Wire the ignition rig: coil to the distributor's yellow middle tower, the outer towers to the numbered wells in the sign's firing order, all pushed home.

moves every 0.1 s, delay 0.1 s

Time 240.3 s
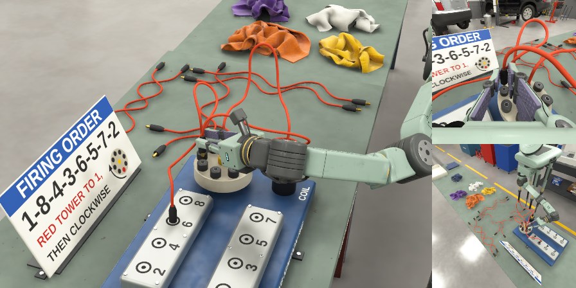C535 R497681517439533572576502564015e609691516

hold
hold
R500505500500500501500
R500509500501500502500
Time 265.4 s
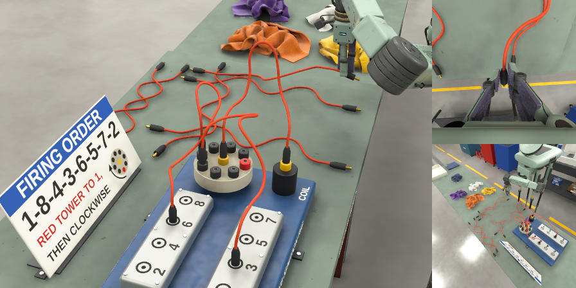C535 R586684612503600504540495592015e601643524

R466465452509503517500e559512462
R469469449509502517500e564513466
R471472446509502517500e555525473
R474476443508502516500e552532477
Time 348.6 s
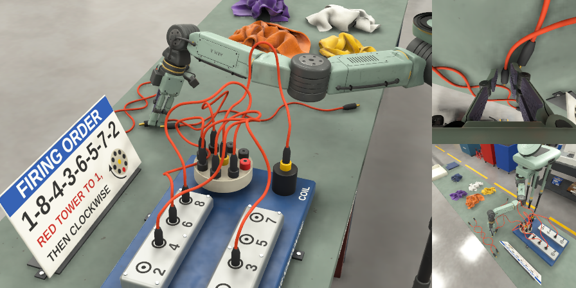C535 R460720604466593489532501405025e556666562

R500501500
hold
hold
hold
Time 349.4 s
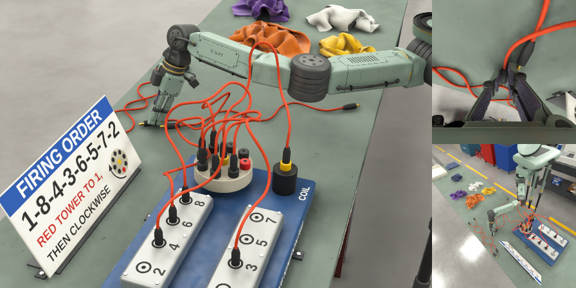C535 R460720604466593489532501405015e556666562

R500472500
R500464499
R501467497501499499500
R503467488503494498500
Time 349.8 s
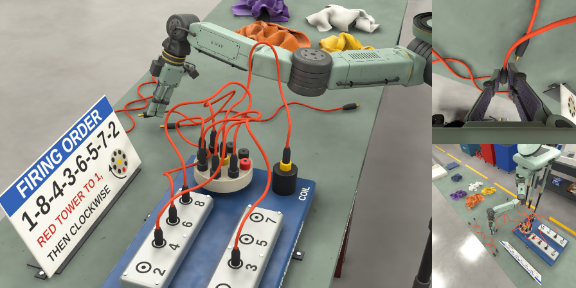C535 R460709604466593489532501405014e557660562

R506463478506489497500
R509456467509484497500
R511451461511481496500
R511451457513480496500
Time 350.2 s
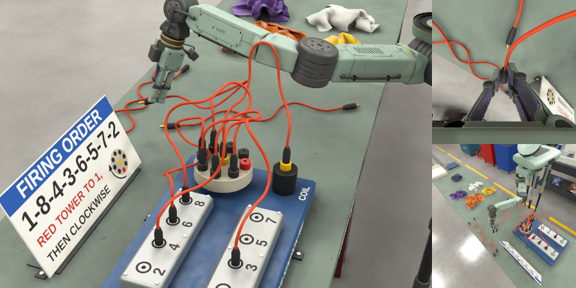C535 R462695596470595492545507411014e559654559

R511451455514480497500
R512452455514479498500
R512453456513480499500
R512452454514479500500
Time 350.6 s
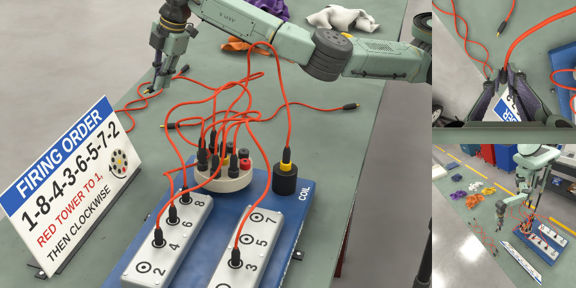C535 R468673576475597505572522434014e566644552

R513453453515479501500
R514454453514479502500
R515455453514479503500
R516456453514479504500
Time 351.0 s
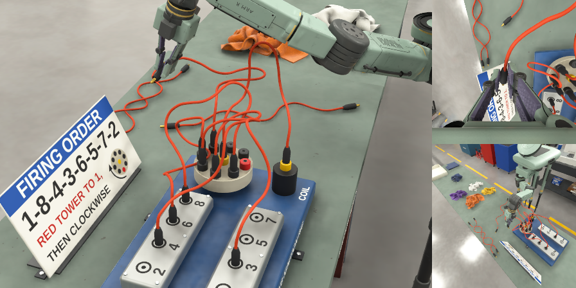C535 R473653556470594516587534464014e573637546

R517457452515479505500
R518459452514479506500
R519459451514478507500
R521460450514478508500
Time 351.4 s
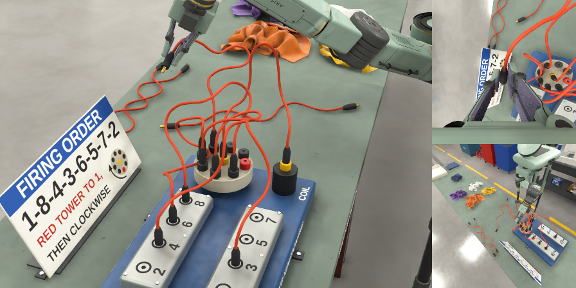C535 R481635536456587524589545500014e582631539

R522461449514478509500e526497478
R523463450513479511500e526504475
R524466449513479511500e528509473
R526474448513479511500e531512472
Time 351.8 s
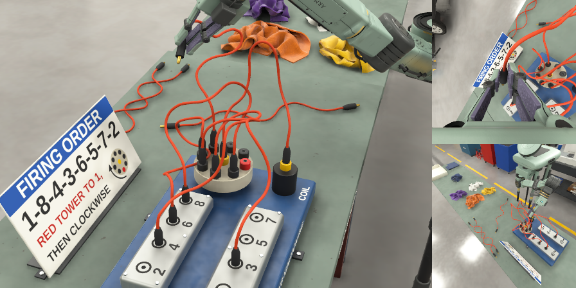C535 R490619515437574524577553536014e593631530

R529483446514479510500
R530500446516481508500
R530515447519483506500
R528530452522486504500
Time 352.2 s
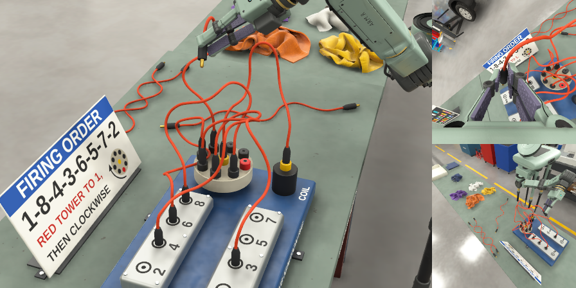C535 R503614493422561518555551567014e607640517

R527541456524489503500
R524549463523491502500
R521553468523493501500
R518552475522495500500
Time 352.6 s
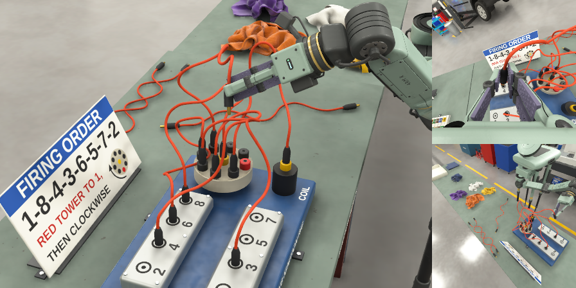C535 R512629477417551522542530586014e616654510

R515548480520496500500
R512542484516497500500
R509533487513498500500
R506525491509498500500
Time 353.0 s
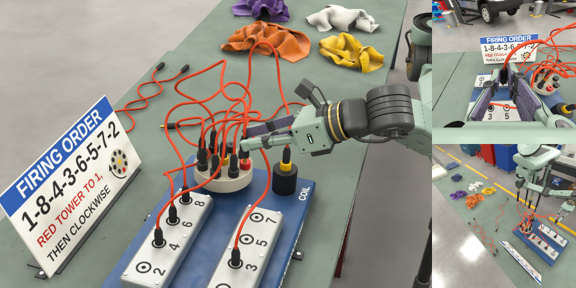C535 R519651467415542531535502594014e623673507

R505518494507499500500
R503509497
R501503499
hold
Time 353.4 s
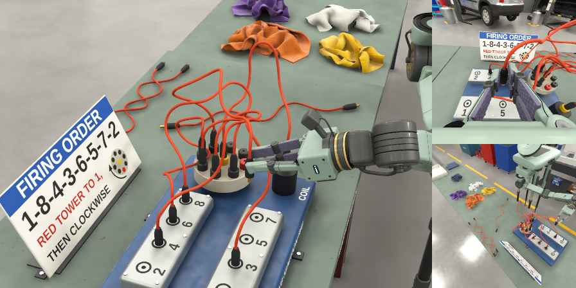C535 R521657465414539534534494594014e623676507

hold
hold
B498499500
B488497500
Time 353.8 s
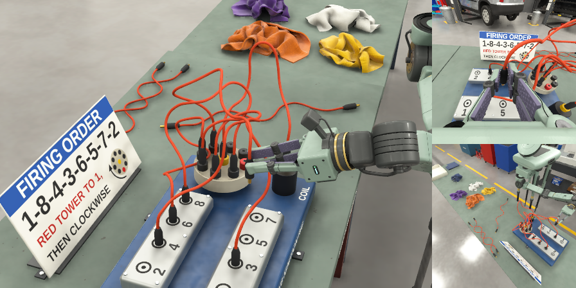C535 R521658465415540533534494594014e624676507

B472495500
B459493501
B456492501
B464493501
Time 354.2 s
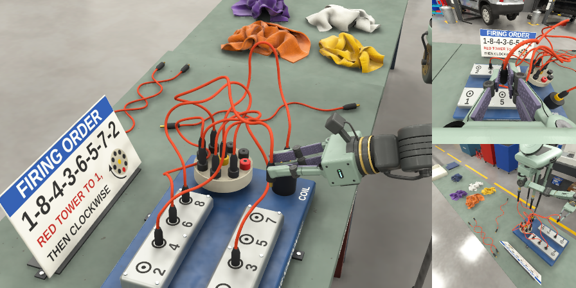C535 R536657461414539533534494594014e638676503

B481496500
hold
hold
hold
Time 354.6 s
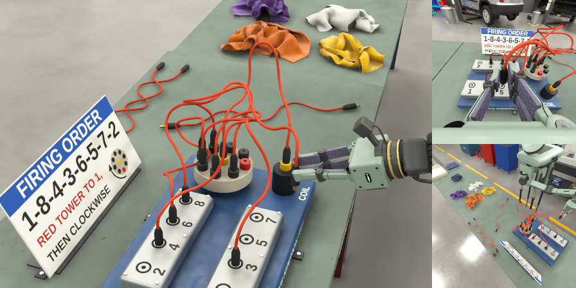C535 R541657460414540533534494594014e643676502

hold
hold
hold
hold
R502515499
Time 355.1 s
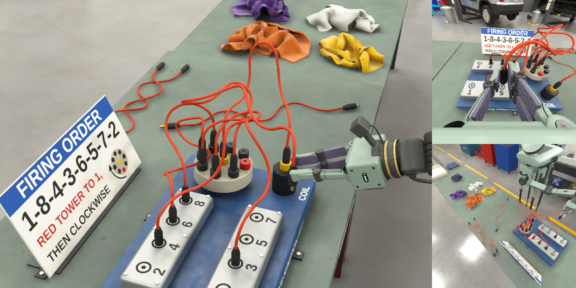C535 R540657460414540533534494594014e642676502

R503533498
R503551497
R499558501500501500500
R489555505500501501500
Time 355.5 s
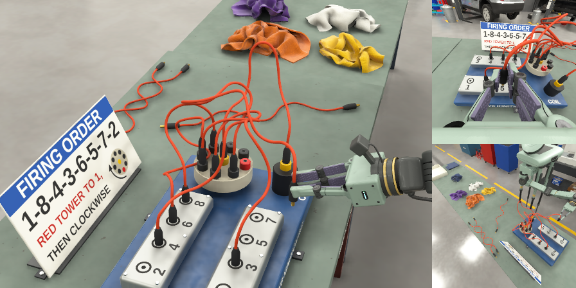C535 R541669459414540533534494594014e645685502

R477545509501500502500
R466530513501500502500
R461520515501500503500
R464512514
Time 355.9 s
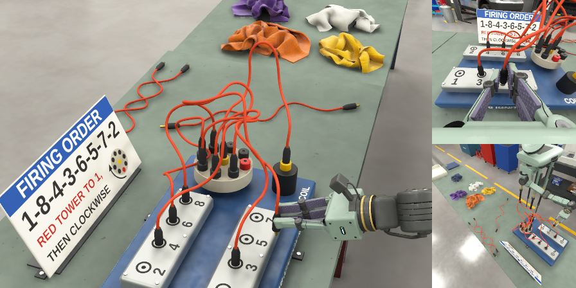C535 R531689464414537534535494594014e640697506

R474507510
R486503505500499500500
hold
hold
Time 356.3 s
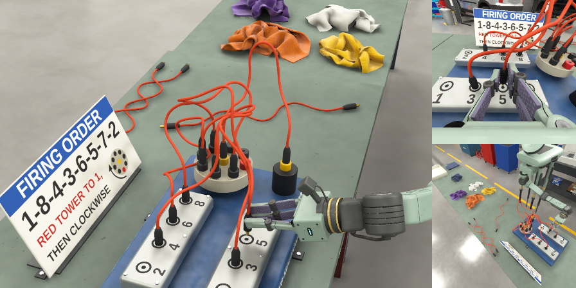C535 R521692467413535534534494594014e636698507

hold
hold
hold
R500504501
R500508501501500500500
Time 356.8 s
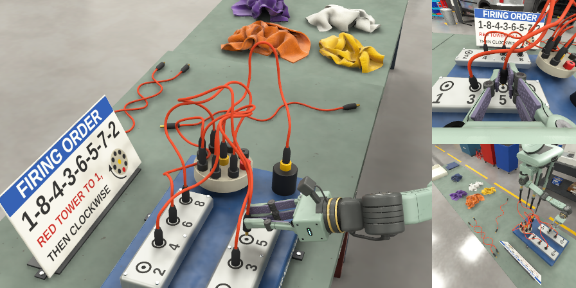C535 R521692467413535534534494594014e636698507

R500509500
R500507500
R500507500
R500507500
